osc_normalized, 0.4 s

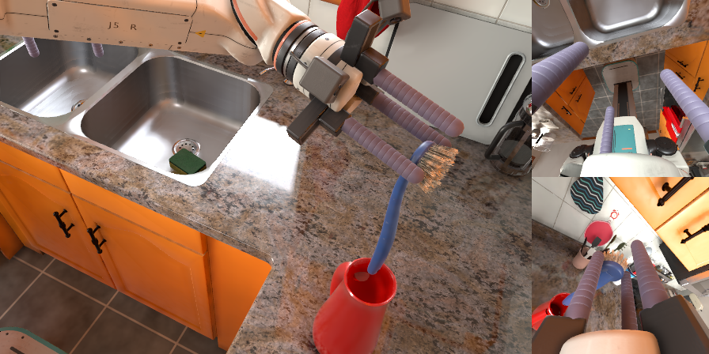R 419 -778 1406, -29 -95 -13, -2 -13 99, 48. L 582 -118 1219, 0 0 -100, 0 -100 0, 116. Camera 78 -745 1705, 59 24 -77, 43 -90 5

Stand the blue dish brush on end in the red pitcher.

[-0.012, -0.007, -0.092, -0.011, -0.001, 0.028, 0.41, 0.000, 0.000, 0.000, 0.000, 0.000, 0.000, -1.00]
